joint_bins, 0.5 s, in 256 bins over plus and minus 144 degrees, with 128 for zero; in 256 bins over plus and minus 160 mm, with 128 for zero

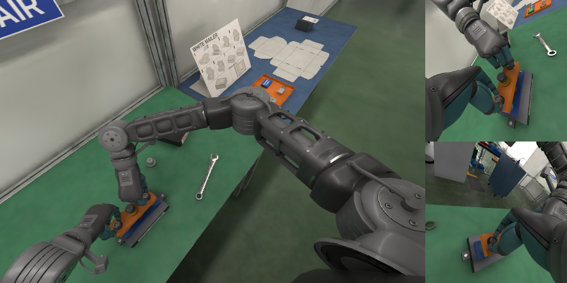R joints 76 27 -87 79 116 -83 -89, 484 -54 120, -1 0 -100, -73 68 0, 10, tips 17 29 125, 16 62 125, 7 45 63, -10 43 56. L joints 73 46 -88 115 58 -53 28, 484 54 120, 0 1 -100, -67 75 1, 11, tips 14 -28 124, 16 -63 125, 7 -45 63, -10 -43 56. Torso joints 399. Base. Camera 204 -55 700, 35 -43 -83, -78 -63 0

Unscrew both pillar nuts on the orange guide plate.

129 139 125 144 118 151 165 25 128 127 128 128 128 128 128 127 130 128 127 130 128 124 130 115 162 124 71 29 128 128 128 127 127 128 127 130 136 128 130 136 128 128 128 128
